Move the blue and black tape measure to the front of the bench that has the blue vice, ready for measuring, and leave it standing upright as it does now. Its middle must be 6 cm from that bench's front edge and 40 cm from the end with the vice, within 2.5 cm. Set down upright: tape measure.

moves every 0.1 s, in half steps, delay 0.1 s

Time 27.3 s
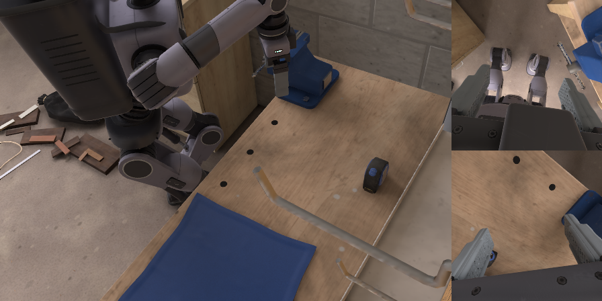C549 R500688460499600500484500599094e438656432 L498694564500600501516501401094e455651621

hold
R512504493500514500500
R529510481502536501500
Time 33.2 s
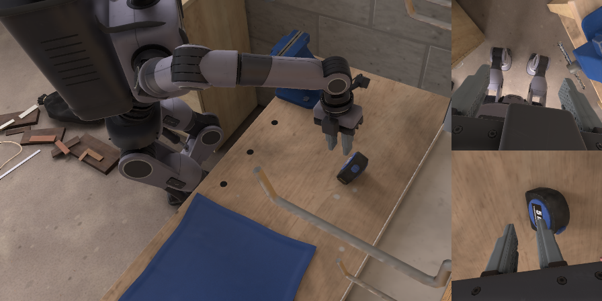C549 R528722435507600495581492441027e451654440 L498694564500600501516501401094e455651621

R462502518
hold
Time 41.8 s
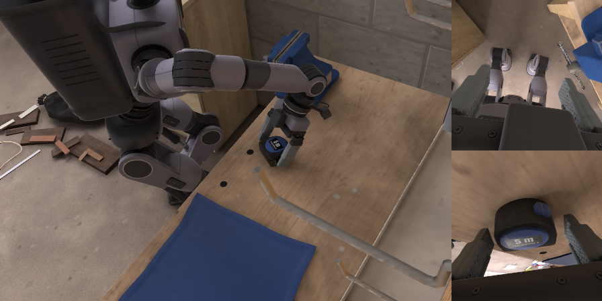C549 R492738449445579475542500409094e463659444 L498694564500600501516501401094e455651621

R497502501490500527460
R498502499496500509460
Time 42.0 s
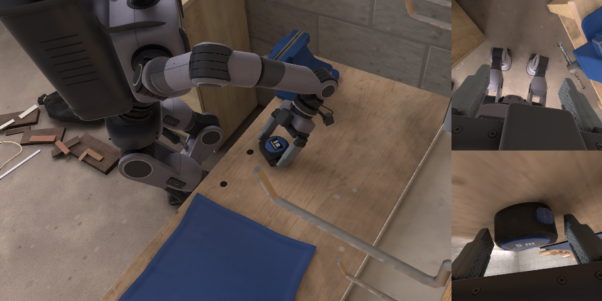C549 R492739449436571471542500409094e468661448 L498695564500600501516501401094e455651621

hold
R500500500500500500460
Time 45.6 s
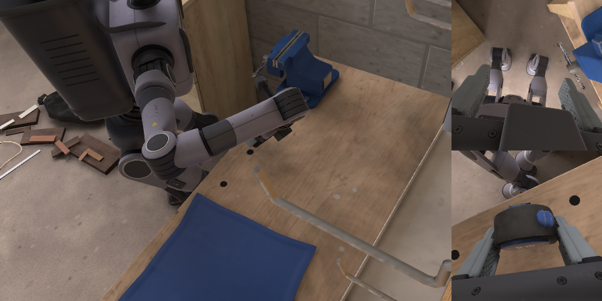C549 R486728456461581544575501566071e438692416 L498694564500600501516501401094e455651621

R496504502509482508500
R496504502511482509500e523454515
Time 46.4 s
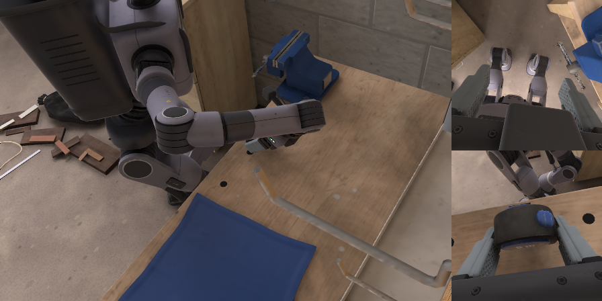C549 R485731457444571542560500580071e445680421 L498694564500600501516501401094e455651621

hold
R500516500
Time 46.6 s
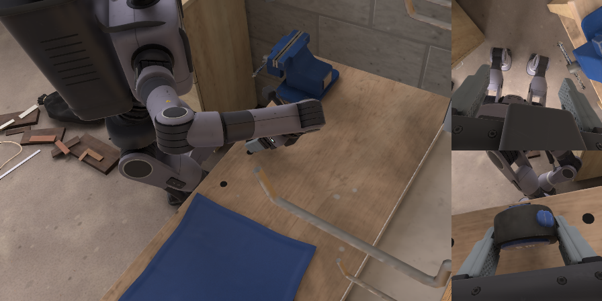C549 R485731456444571542560500580071e445680421 L498694564500600501516501401094e455651621

R500532500
R500530500502500501500
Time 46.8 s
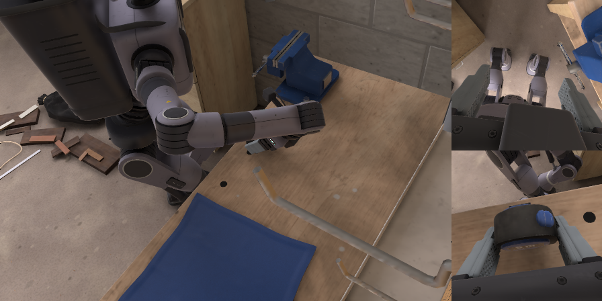C549 R484735457443571542560500580071e446681421 L498694564500600501516501401094e455651621

R500520500
R500508500
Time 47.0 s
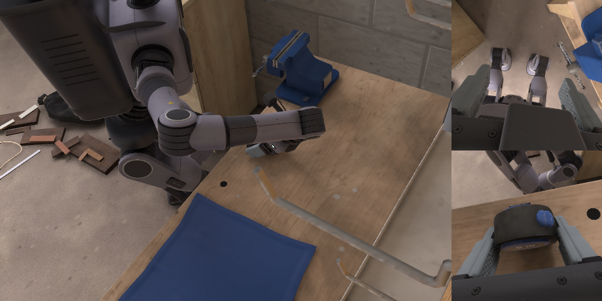C549 R484737457443570543560500580071e446682421 L498694564500600501516501401094e455651621

R500502500
hold
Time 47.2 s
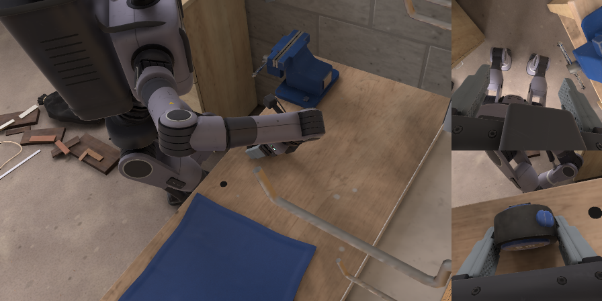C549 R484738457443571543560500580071e446682421 L498694564500600501516501401094e455651621

hold
R500500500500500500523
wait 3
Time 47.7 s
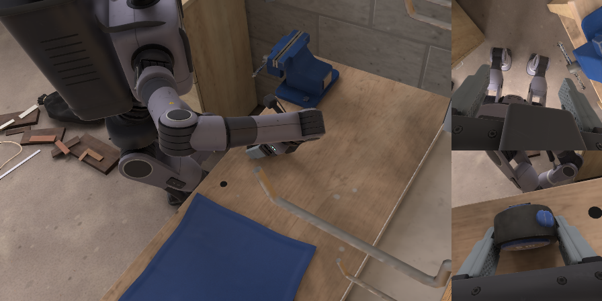C549 R484738457443571543560500580074e446682421 L498694564500600501516501401094e455651621

hold
hold
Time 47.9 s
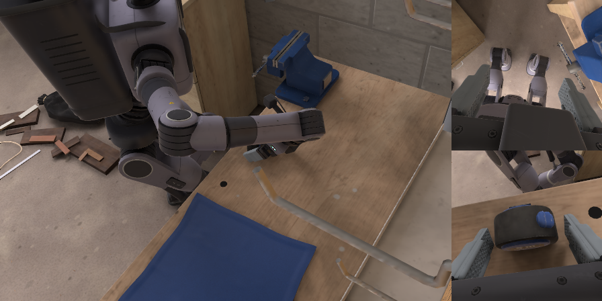C549 R484738457443571543560500580094e446682421 L498694564500600501516501401094e455651621

R509490494
R524470482
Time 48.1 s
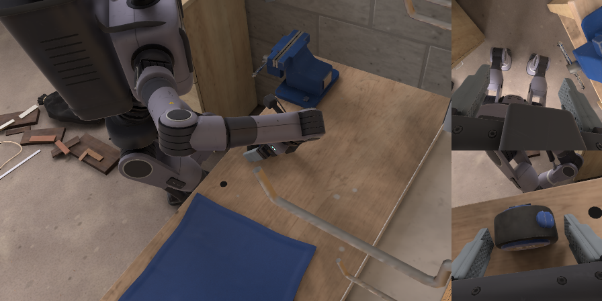C549 R485737456443570543560500580094e447682421 L498694564500600501516501401094e455651621

R539450470
R551436462
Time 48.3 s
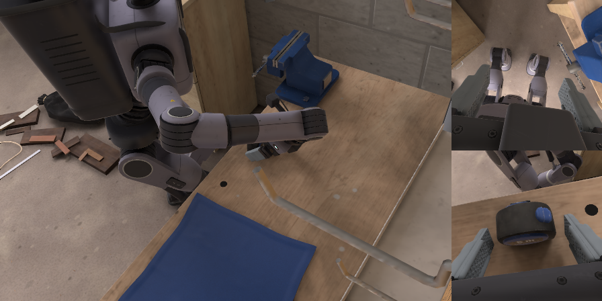C549 R488733454443571543560500580094e450678424 L498694564500600501516501401094e455651621

R550438464e548456544
R540450471501498503500e551446557
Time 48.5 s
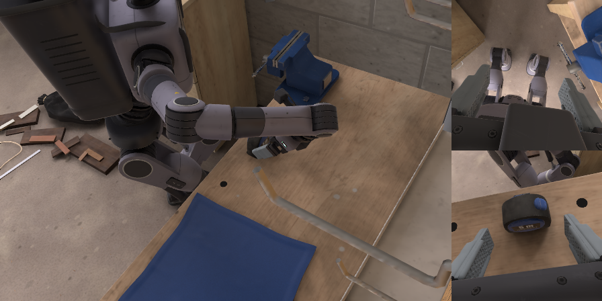C549 R494726449444571543560500580094e455673428 L498694564500600501516501401094e455651621

R525468480500498500500e540450552
R513486492e517472528
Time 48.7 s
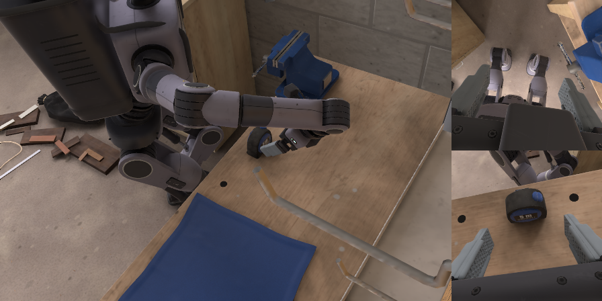C549 R498721446443570543560500580094e460668435 L498694564500600501516501401094e455651621

Re504492508
hold
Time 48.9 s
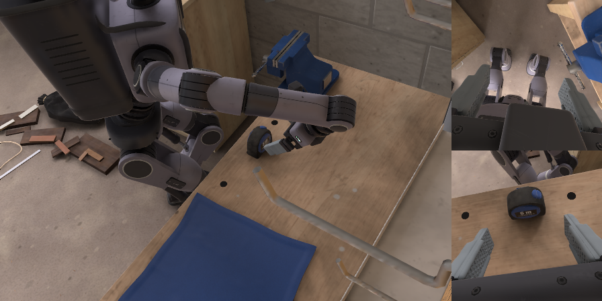C549 R499720446443571542559499580094e460667436 L498694564500600501516501401094e455651621

hold
hold
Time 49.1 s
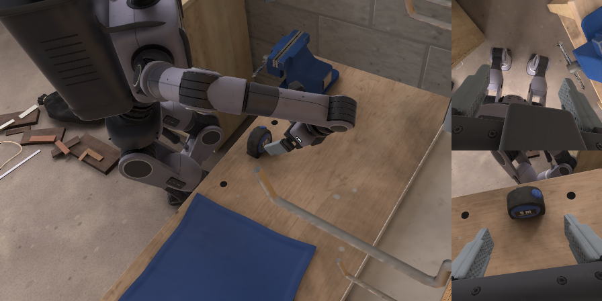C549 R499720446443571542559500580094e461667436 L498694564500600501516501401094e455651621

hold
hold
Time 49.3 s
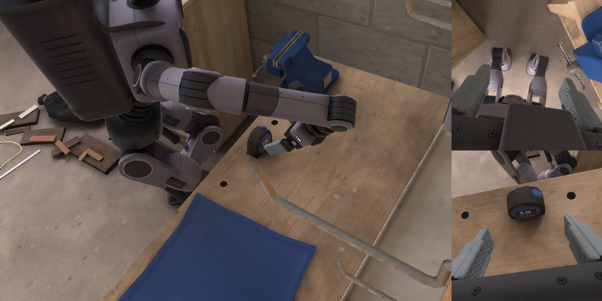C549 R499720446443571542559500580094e460667436 L498694564500600501516501401094e455651621

hold
hold
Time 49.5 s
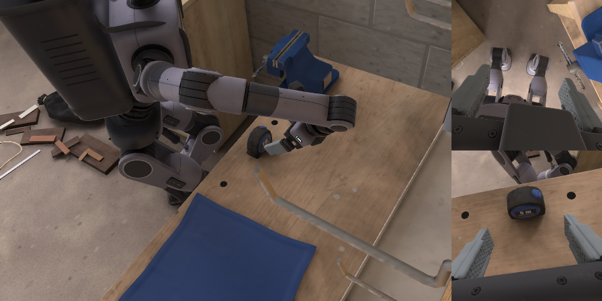C549 R499720446443571542559500580094e460667436 L498694564500600501516501401094e455651621

hold
hold
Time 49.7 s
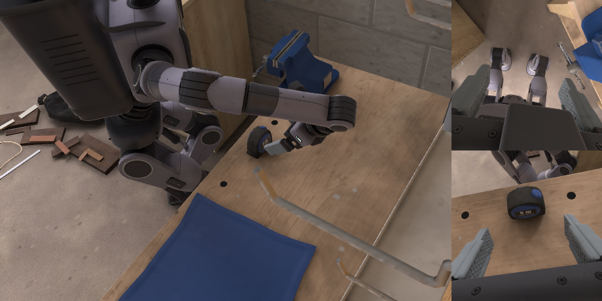C549 R499720446443571542559500580094e460667436 L498694564500600501516501401094e455651621

done
